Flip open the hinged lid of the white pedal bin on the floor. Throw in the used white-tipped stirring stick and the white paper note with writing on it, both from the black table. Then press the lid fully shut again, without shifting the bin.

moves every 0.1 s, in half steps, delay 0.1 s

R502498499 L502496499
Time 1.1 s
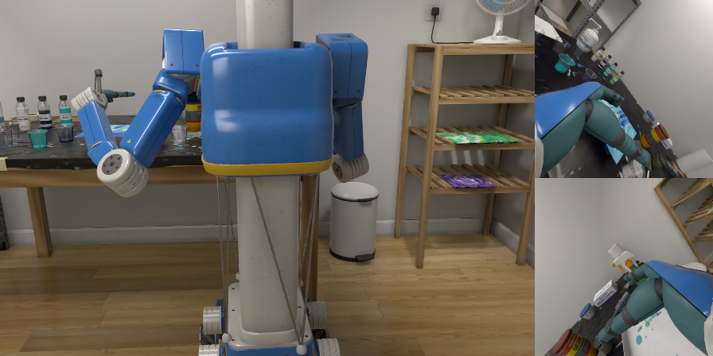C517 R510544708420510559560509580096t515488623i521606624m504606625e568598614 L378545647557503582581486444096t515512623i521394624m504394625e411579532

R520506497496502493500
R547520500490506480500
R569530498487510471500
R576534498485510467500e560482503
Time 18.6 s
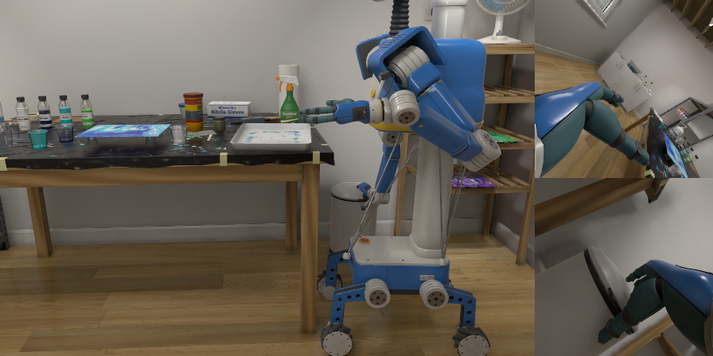C517 R622695814509568572464434566072t515488623i515605624m506543575e635599745 L535545562426503567566486574096t515512623i521394624m504394625e654579580

R501468502
R500462504497500502500
R500454507493500504500
R499442510490500506500t500502501 L500498500
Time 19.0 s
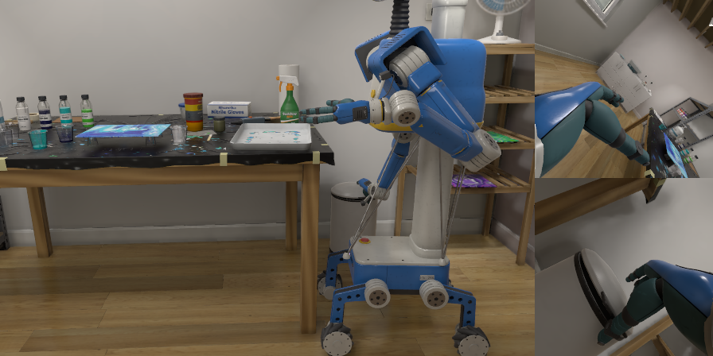C517 R623689814509569572464435567073t515486623i515605624m506543575e648595744 L535545562426503567566486574096t515512623i521394624m504394625e653579580

R498432515488498507500
R495418522487496506500t500503501e582446492
R491406531487496506500t500504501e577444488
R488398542488496507500
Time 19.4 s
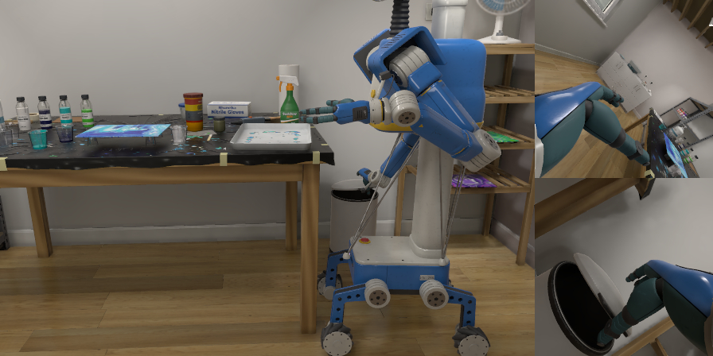C517 R622678816507574567466439572074t515486622i515605624m506543575e665585743 L535545562426503567566486574096t515512623i521394624m504394625e653579580

R484398550490494506500t499503501
R480402559493492504500
R476408564495492503500
R473414571499492503500
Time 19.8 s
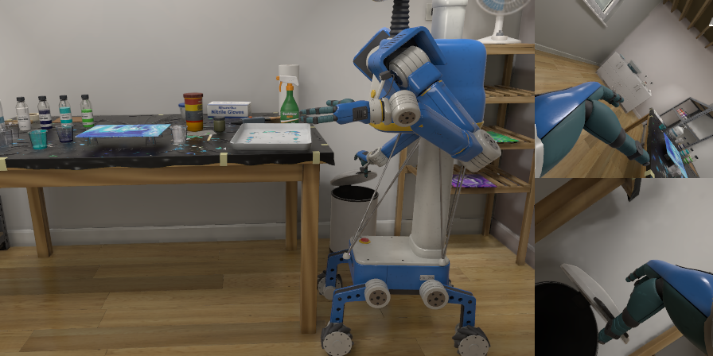C517 R619657826501580560466444575072t515487623i515605624m506543575e677574744 L535545561426503567566486574096t515512623i521394624m504394625e653579580

R470422574503492501500
R469426580505490501500e501468560
R468430583509488499500t501502501e496470563
R467438581511488498500e489478558
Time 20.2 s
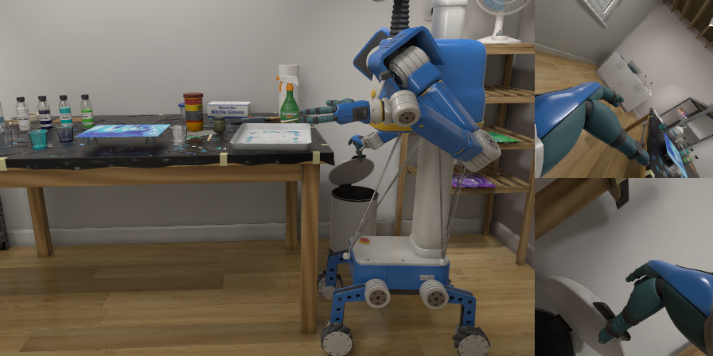C517 R614642838498580560462444573071t514488623i515605624m506543575e679567754 L535545562426503567566486574096t515512623i521394624m504394625e653579580

R469448575511488495500e482486551
R472458569514490496500e479494543
R472466566516490495500e476500538
R477476558514490496500t500501500e476504533
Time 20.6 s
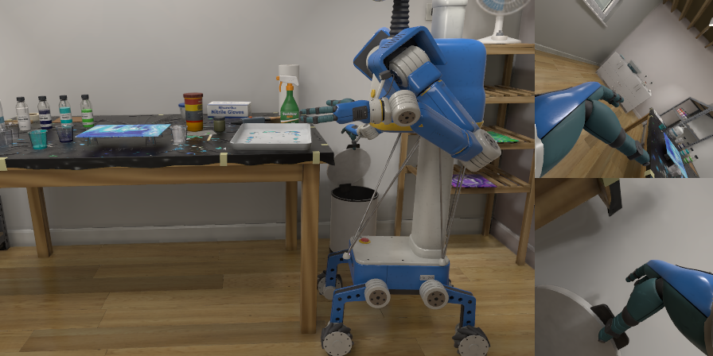C517 R607629856493575566455439565070t515489623i515605624m506543575e676563765 L535545562426503567566486574096t515512623i521394624m504394625e653579580

R480482552514492496500
R485488540511494495500t501500500
R487492532510494496500t500499500
R490494525508494498500t500499500
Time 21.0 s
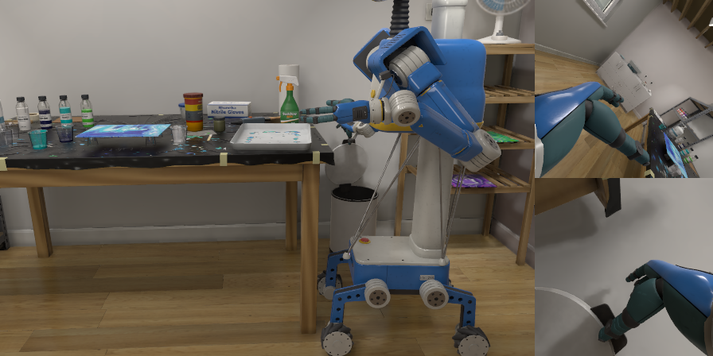C517 R603626866492568572449434556070t516489623i515605624m506543575e672565770 L535545562426503567566486574096t515512623i521394624m504394625e653579580

R490496522508496498500
R491496520508496498500
R492494517508496498500
R497484502
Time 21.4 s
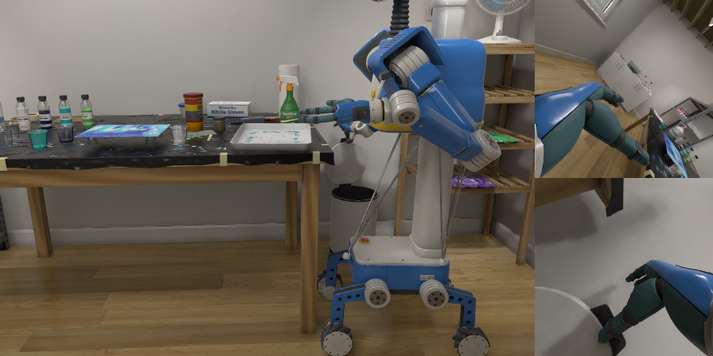C517 R601625872490564576446433550071t516488623i515605624m506543575e668566773 L535545562426503567566486574096t515512623i521394624m504394625e653579580

R503476486
R506480482
Rt500499500
hold
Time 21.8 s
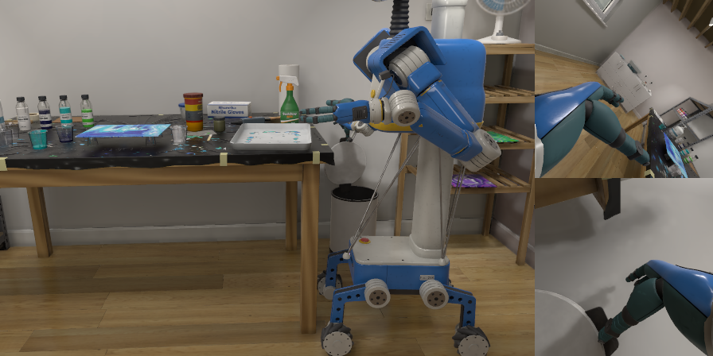C517 R601622871490563577445432549071t516488623i515605624m506543575e670564772 L535545562426503567566486574096t515512623i521394624m504394625e653579580

hold
hold
hold
hold
R499496498
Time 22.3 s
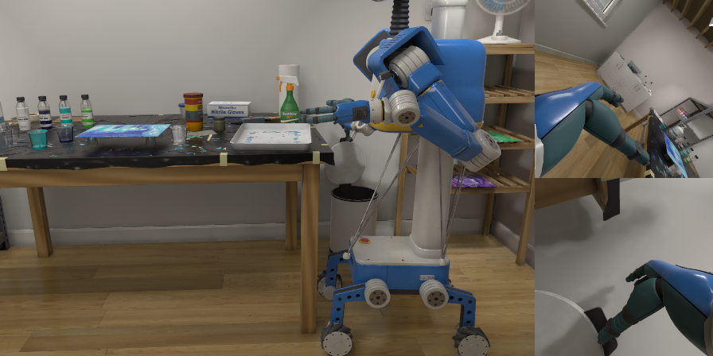C517 R601622870490563577445432548072t515487623i515605624m506543575e670564772 L535545562426503567566486574096t515512623i521394624m504394625e653579580

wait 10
R500494500 L500496500
R500486500e499486503 L500488500e500490500
R500474500e499474503 L499476498e500476500
R499462498e498462501 L499462498e500462500
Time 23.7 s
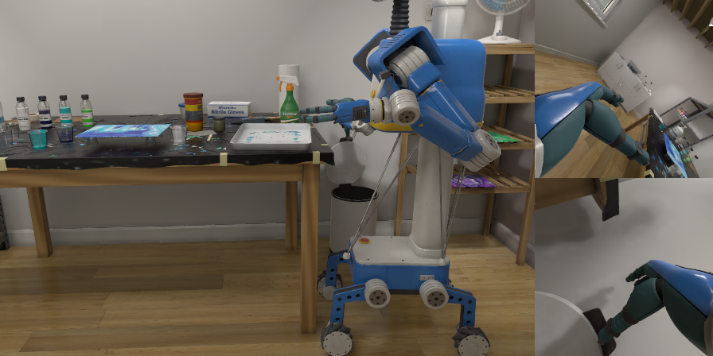C517 R601620870490563577445432549072t515487623i515605624m506543575e671563772 L535544562426503567566486574096t515512623i521394624m504394625e653579580

R499450498e502454499 L499452498e499454498
R500440500e504448500 L500442500e499450494
R500444500e503450501 L500446500e500452496
R500452500e500454500 L500452500e501454497
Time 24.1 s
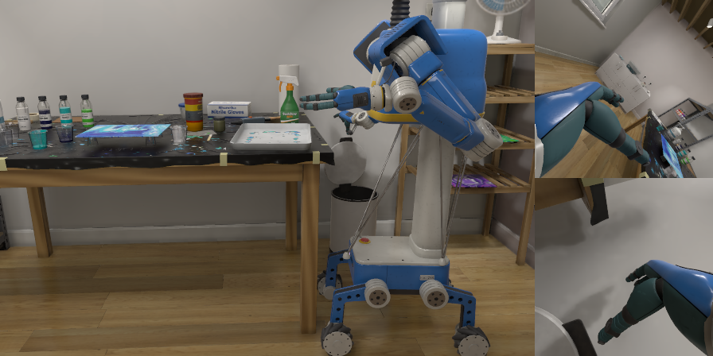C517 R601611870490563577445432549072t515487623i515605624m506543575e671554772 L535535562426503567566486574096t515512623i521394624m504394625e653570580

R499456498e500458500 L499456498e500456500
R500454500e500456500 L499454498e500456500
R500452500e500456500 L499454498e500456500
R500452500e500456500 L500454500e500456500
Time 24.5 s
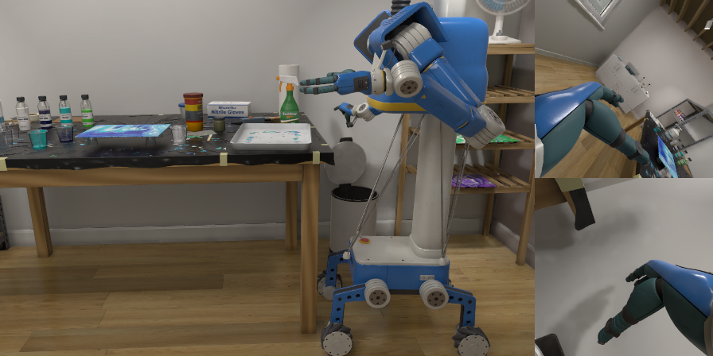C517 R601602870490563577445432549072t515487623i515605624m506543575e671545773 L535525562426503567566486574096t515512623i521394624m504394625e653561579

R499454498e500456500 L500456500e500458500
R499456498e500456500 L500456500e501458502
R500456500e499458498 L499458498e499458503
R500454500e499458498 L499456498e499456503
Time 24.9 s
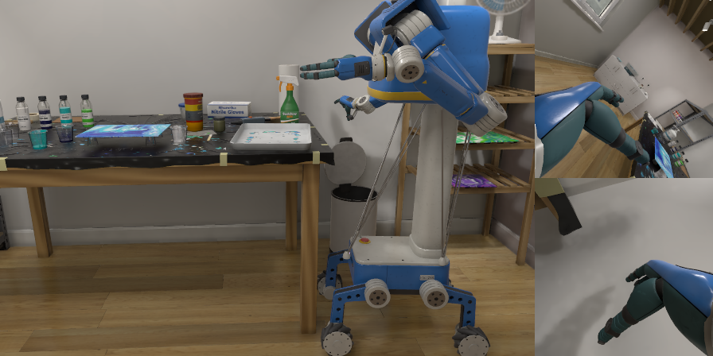C517 R601593870490563577445432549072t515487623i515605624m506543575e671536773 L535516562426503567566486574096t515512623i521394624m504394625e653552579

R500452500e500454500 L499452498e500454500
R499454498e498454501 L500454500e501454502
R500462500e496458500 L500462500e501458506
R500472500e496468500 L500474500e501468509
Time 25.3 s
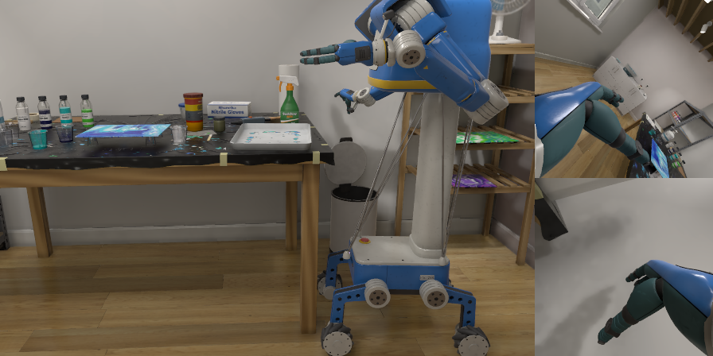C517 R601584870490563577445432548072t515487623i515605624m506543575e671527772 L535507562426503567566486574096t515512623i521394624m504394625e653543579

Le500484504
hold
hold
hold
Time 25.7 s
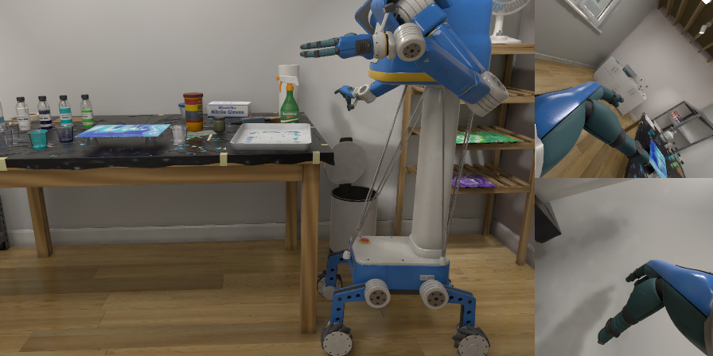C517 R601581870490563577445432549072t515487623i515605624m506543575e670523773 L535504562426503567566486574096t515512623i521394624m504394625e654539581

hold
hold
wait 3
R499494487496508505500t500514501i500484500
R498492473492518510500i500483498
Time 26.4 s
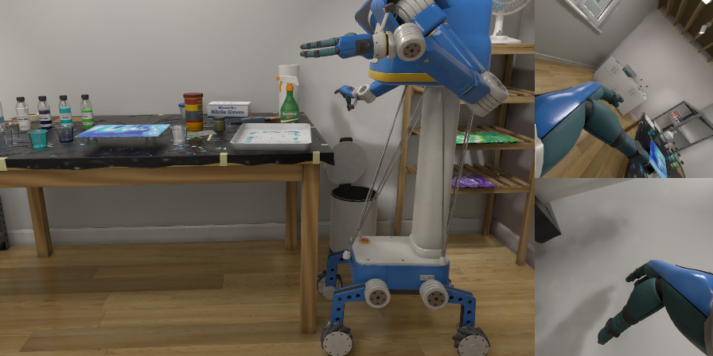C517 R601581870490563577446432549071t515488623i515605624m506543575e670523773 L535504562426503567566486574096t515512623i521394624m504394625e654539580

R492492453486526511500t500512501i500485495
R486494436481526511500t500507501i501486484
R480500414476518510500i501488486e519498474
R476504400474508507500t500501498i501490490e524486478
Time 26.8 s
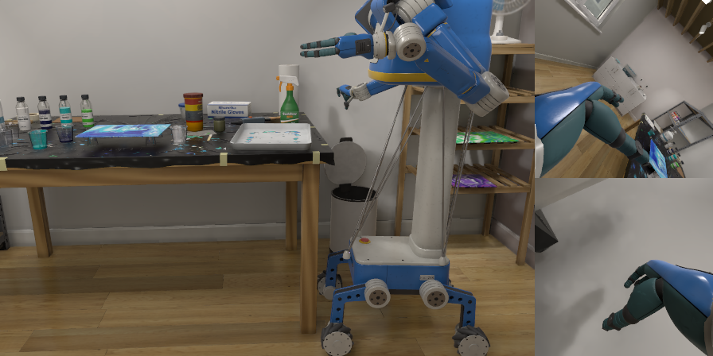C517 R599580860497571571460434564043t516503626i516580614m506543575e672526767 L535504562426503567566486574096t515512623i521394624m504394625e654539580

R471506391473498502500t500505494i501491497e526482482
R467506392475492501500t500509486i501494499e523482484
R465508393477486500500t500511483i500495500e520480487
R465510393477482500500t500510487i500498500e520478490
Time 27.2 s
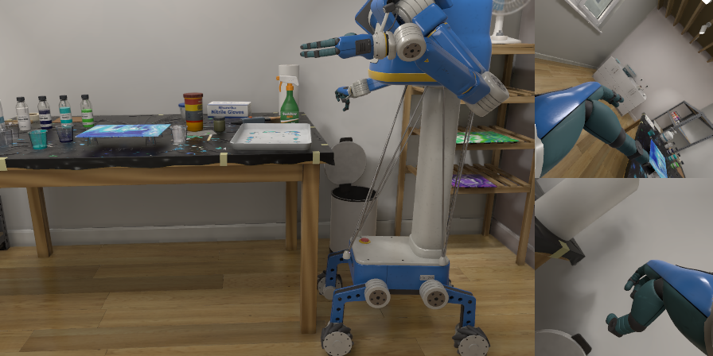C517 R593582838494582557460446574030t516511616i517570608m506543575e677523763 L535504562426503567566486574096t515512623i521394624m504394625e654539580

R465510393477478500500t501510493e517480494
R466510394478476499500t501510498e515480498
R466510394480474498500t500503499i501494498m500500499e512482500
R464510395483472499500t500499500i500499500m500501500e508484502
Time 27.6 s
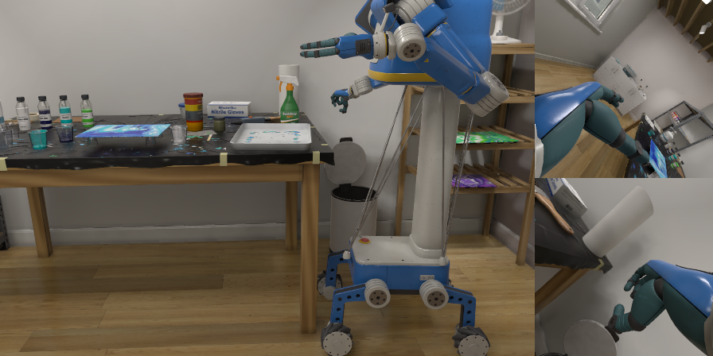C517 R586585815487590542449457575017t517523607i517568608m506543574e681519761 L535504562426503567566486574096t515512623i521394624m504394625e654539580

R464510395484470500500t500500499i500499499e507486503
R465508393484468500500t501508498i501494498m500500498e505488504
R468508393487466501500t501503500i500502500m500499500e503492505
R467506392488464503500t500503500i500499500m500500499e499498503
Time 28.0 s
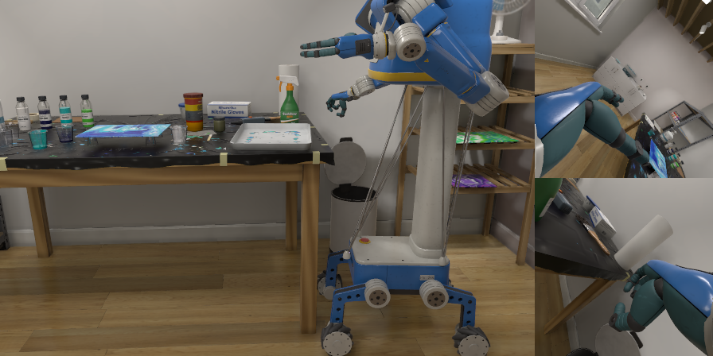C517 R579587793480594529434465566012t517527605i518563606m506544573e682517762 L535504562426503567566486574096t515512623i521394624m504394625e654538581

R465504393490464504500t500498501i499505501m500500501e498502504
R463500394493464504500e493508504
R460496396494464506500m500500501e489514505
R455492396495466508500e483522506
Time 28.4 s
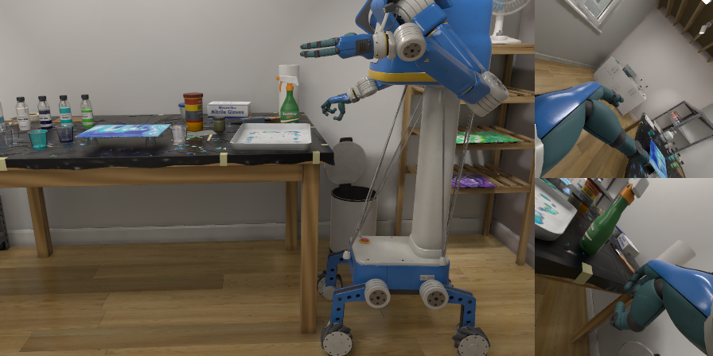C517 R571588771472594518420466550015t517526606i517568607m506543574e681518762 L535504562426503567566486574096t515512623i521394624m504394625e654538580

R450484399498470508500e475530508
R443478403500472507500e465540512
R437474412500478507500e453550515
R427468415500482507500
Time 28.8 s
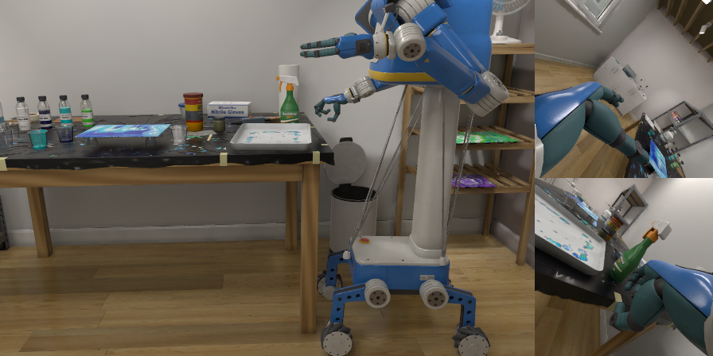C517 R562585753465593511414463535015t517526606i517568607m506543574e677524763 L535504562426503567566486574096t515512623i521394624m504394625e654538580

R421464424500488504500
R417460429499492503500
R412458437498498501500
R410456440
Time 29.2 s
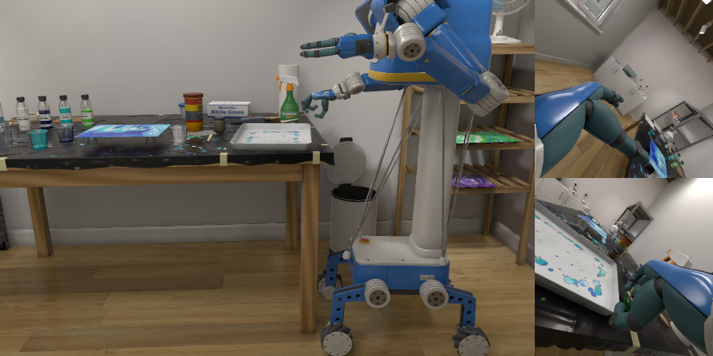C517 R545578735460591508412460526015t517526606i517568607m506543574e662538764 L535504562426503567566486574096t515512623i521394624m504394625e654538580

R406458445497502499500e380578468
R403458449498502497500e369568463
R400460455498504497500e365556456
R398462457498504497500e365542451
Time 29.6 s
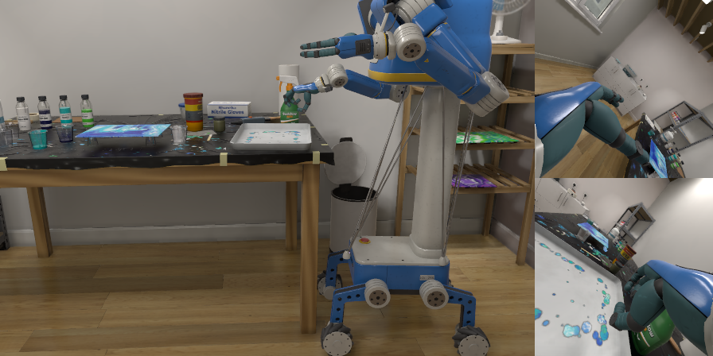C517 R525569724462592508412461528015t517526606i517568607m506543574e639554757 L535504562426503567566486574096t515512623i521394624m504394625e654538580

R396466460499502494500e363530452
R394468464498500492500e362516455
R391474468498500492500e367502459
R387480473499498491500e366486476
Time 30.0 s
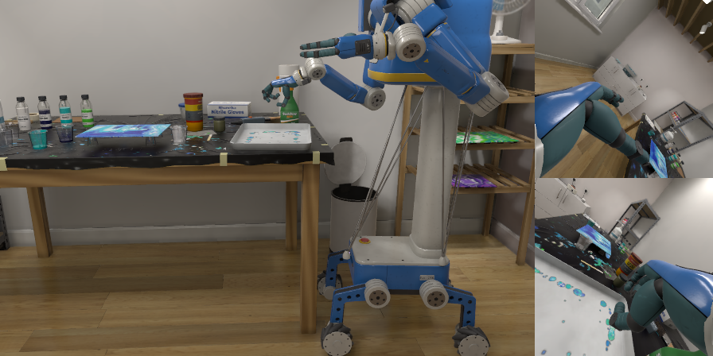C517 R504563716466594507411466530015t517526606i517568607m506543574e611561748 L535504561426503567566485574096t515512623i521394624m504394625e654538580

R388488477500494488500e368470499
R386496483499490487500e376460503
R384506486498486485500e387456496
R386516490498484485500e400454490
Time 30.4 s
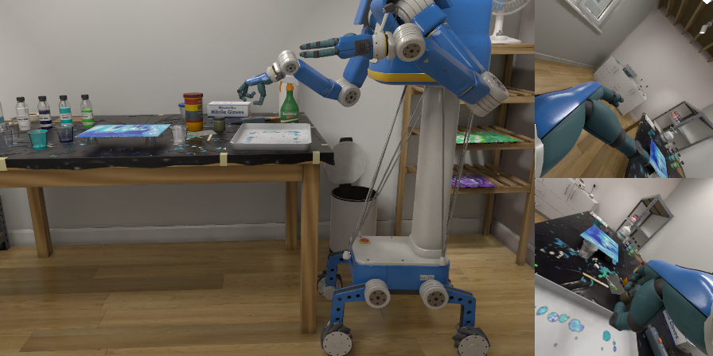C517 R481562711474597506407474526015t517526606i517568607m506543574e584556745 L535504561426503567566485574096t515512623i521394624m504394625e654538580

R386526494498480485500
R390536497498478485500
R400552500500478484500
R409566501500478484500
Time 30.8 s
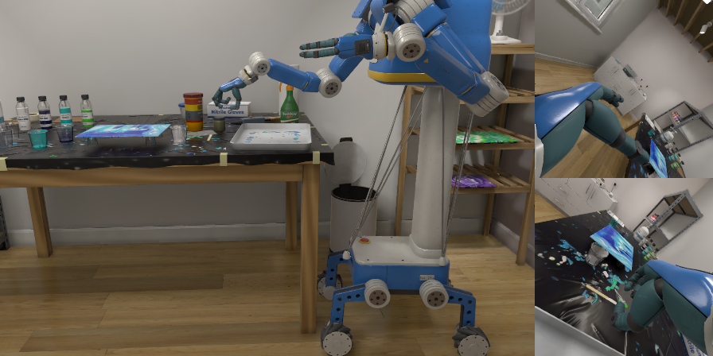C517 R459569709486599502402486513015t517526606i517568607m506543574e565545742 L535504561426503567566485574096t515512623i521394624m504394625e654538580

R425578504499480487500e434440488
R440584506496484490500e443442483
R464582510500490496500e463462478
R484570505499494498500
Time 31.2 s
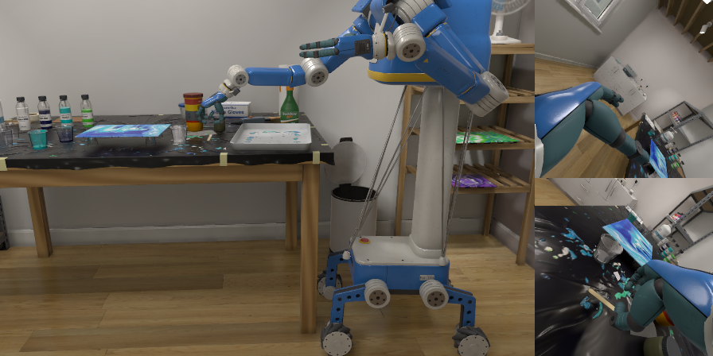C517 R444584709495600500400495500015t517526606i517568607m506543574e550533739 L535504561426503567566485574096t515512623i521394624m504394625e654538580

R498544504
hold
R503500501
hold
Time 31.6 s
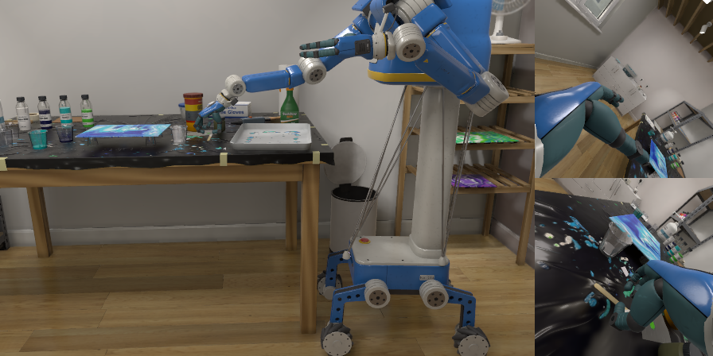C517 R443592709496600500400496499015t517526606i517568607m506543574e548530735 L535504561426503567566485574096t515512623i521394624m504394625e654538580

hold
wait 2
R504498502
hold
hold
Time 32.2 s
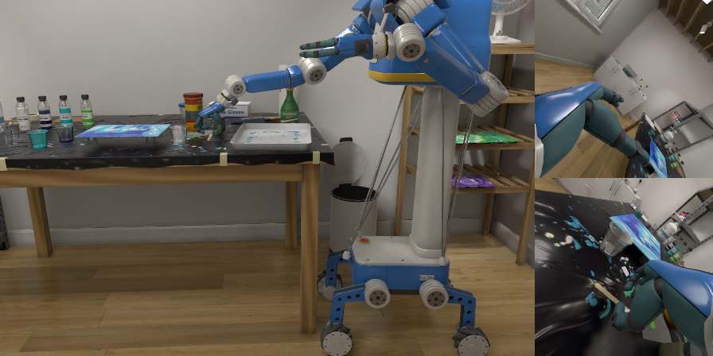C517 R443592709496600500400496499015t517526606i517568607m506543574e548531735 L535504561426503567566485574096t515512623i521394624m504394625e654538580

R502496503
hold
hold
hold
R502502503
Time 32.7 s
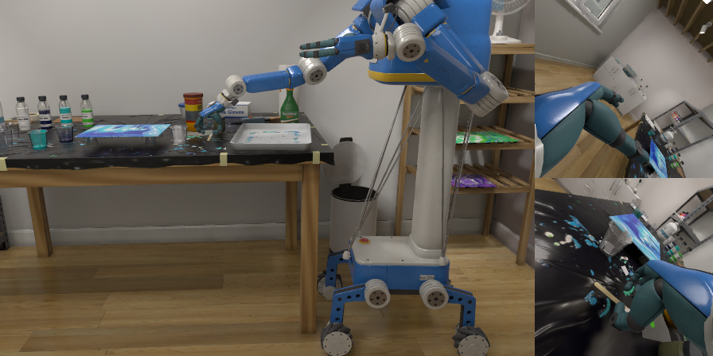C517 R443592710496600500400496499015t517526606i517568607m506543574e548531735 L535504561426503567566485574096t515512623i521394624m504394625e654538580

R503504505
R501504506
R501504506
R501504506
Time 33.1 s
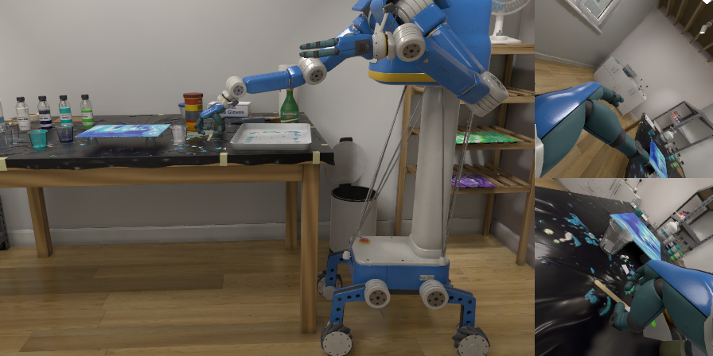C517 R443593710496600500400496499015t517526606i517568607m506543574e548531735 L535504561426503567566485574096t515512623i521394624m504394625e654538580

R503506505
R502506503
R503506501
R503506501
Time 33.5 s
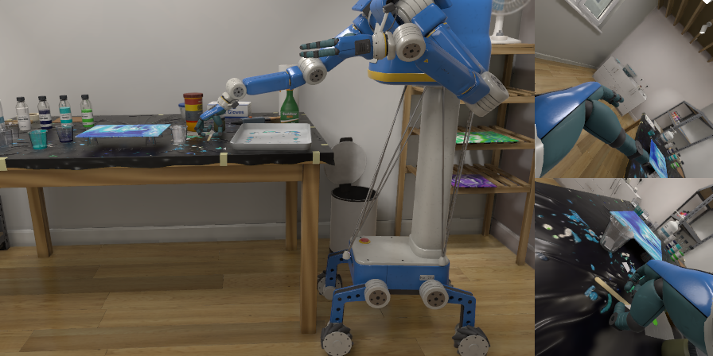C517 R443595711496600500400496499015t517526606i517568607m506543574e548531735 L535504561426503567566485574096t515512623i521394624m504394625e654538580

R502506503
R502506503
R501506502
R501510502
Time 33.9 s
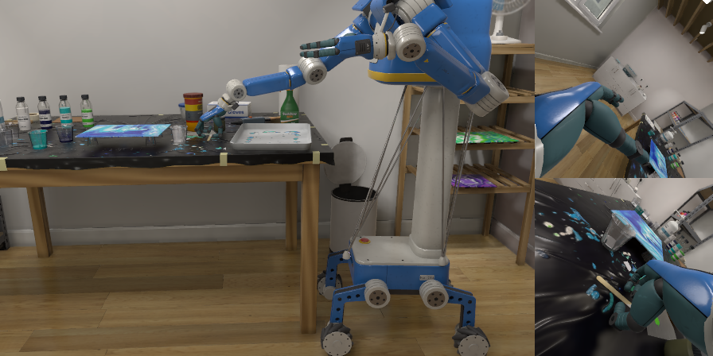C517 R443596711496600500400496499015t517526606i517568607m506543574e548531734 L535504561426503567566486574096t515512623i521394624m504394625e654538580

R501498502t500500501
hold
hold
hold
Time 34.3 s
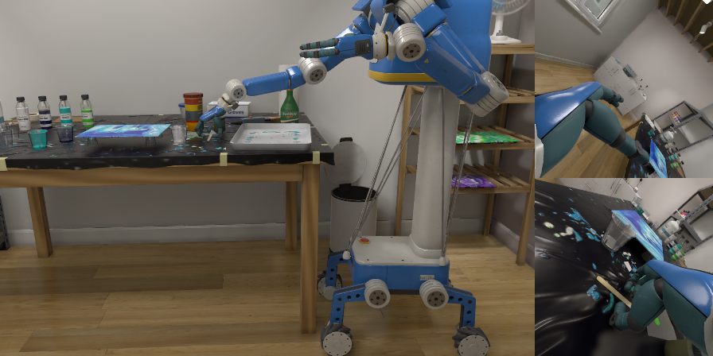C517 R443596711496600500400496499015t517526606i517568607m506543574e548530734 L535504561426503567566485574096t515512623i521394624m504394625e654539580

Rt501500501
hold
Rt501505501i501496501
Rt500504500
Rt500504500i500495500
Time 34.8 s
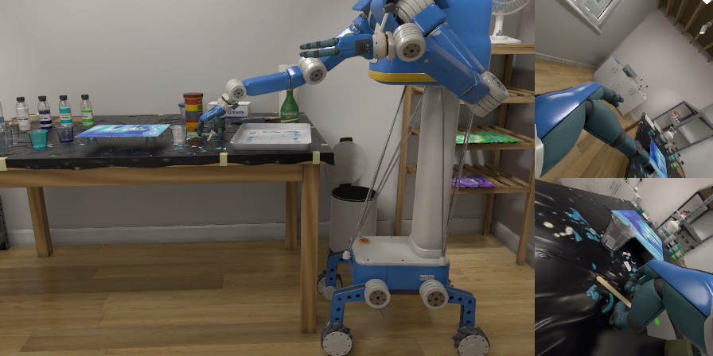C517 R443596711496600500400496499014t517527607i517568607m506543574e548530734 L535504561426503567566486574096t515512623i521394624m504394625e654538580

Ri500495500
Ri500495500
Rt500502500i500495500
Rt501503500i501495500
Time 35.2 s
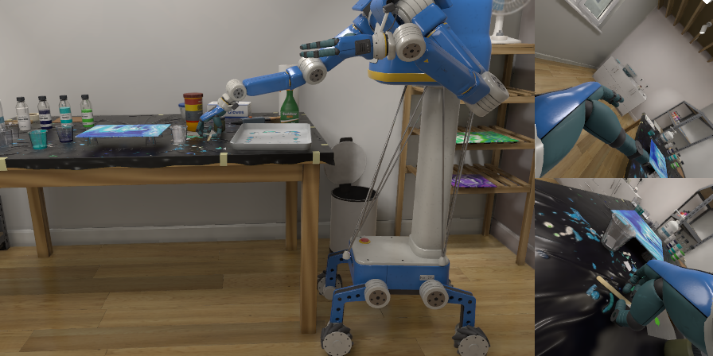C517 R443596711496600500400496499007t517531606i518561608m506543574e548531734 L535504561426503567566485574096t515512623i521394624m504394625e654538580

R501500502i501495500
R503502501t500503500i500495500
Rt500503500i501495500
R503502501t500503500i501495500
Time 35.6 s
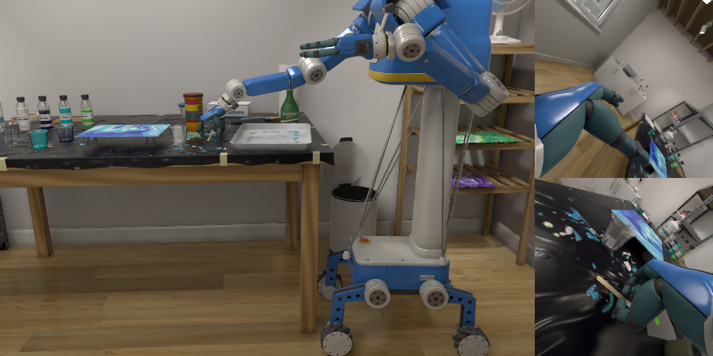C517 R443596711496600500400496499001t518534606i519556608m506543574e548530734 L535504561426503567566486574096t515512623i521394624m504394625e654538580

Rt500500499i500499499
Rt500502498i500497497m500500497
hold
Rt501504499i501496499m500500497
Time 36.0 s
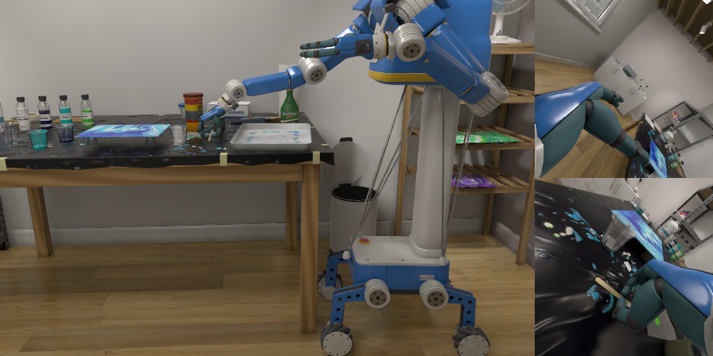C517 R443596711495600500400495499000t518534606i519555608m506543573e548530734 L535504561426503567566486574096t515512623i521394624m504394625e654538580

R501504502m500500497
hold
Ri500496498m500500497
hold
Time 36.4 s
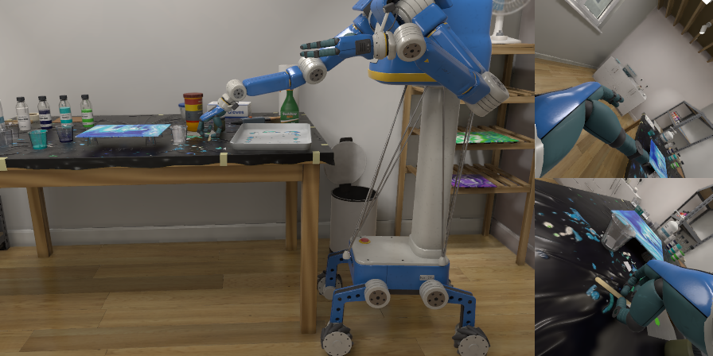C517 R443596711495600500400495499000t518534606i519554608m506544569e547530734 L535504561426503567566486574096t515512623i521394624m504394625e654538580

R501498502m500500497
R503492501
R505484501
R511472498499502503500m500501498
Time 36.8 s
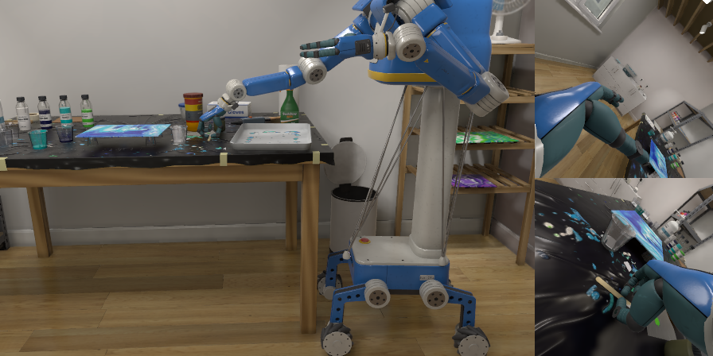C517 R443596711496600500400496499000t518534607i519554608m506544566e548531734 L535504561426503567566485574096t515512623i521394624m504394625e654539580

R514464496498504504500
R521460492499506505500
R527460491497508507500
R539462488496512509500
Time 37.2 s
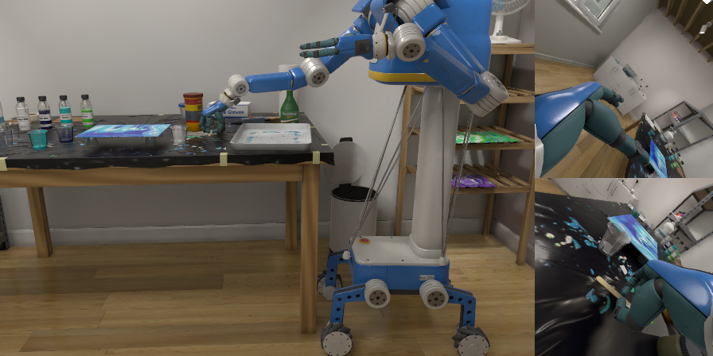C517 R446590710494600500400494501000t518534607i519554608m506545564e551534738 L535504561426503567566486574096t515512623i521394624m504394625e654538580

R553462487496514512500
R568464484498518515500
R579468484496520516500
R594472485495524519500e583554513
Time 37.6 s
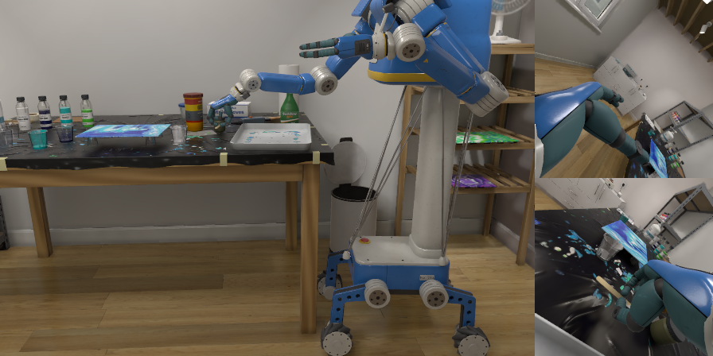C517 R455583707485599499402486511000t518534607i519554608m506545564e562544741 L535504561426503567566485574096t515512623i521394624m504394625e654538580

R607476491494526520500e595554514
R616480502494526520500e607550510
R622484512494524518500
R622486524496520516500
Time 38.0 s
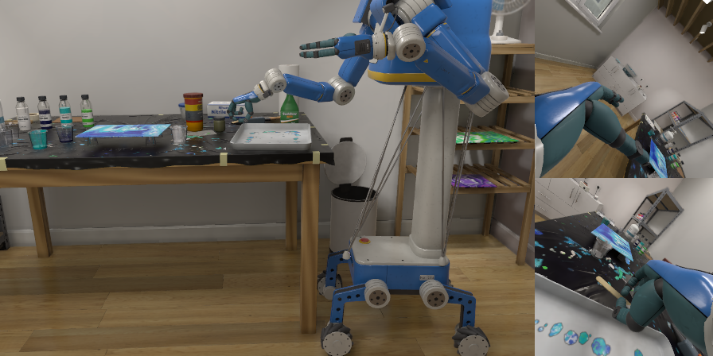C517 R475578705472596498408473528000t518534607i519554608m506545564e581555743 L535504561426503567566485574096t515512623i521394624m504394625e654539580

R619490533497518514500
R614492545497514511500e617514527
R611492552500512507500e615502535
R609494560500510504500e614492541
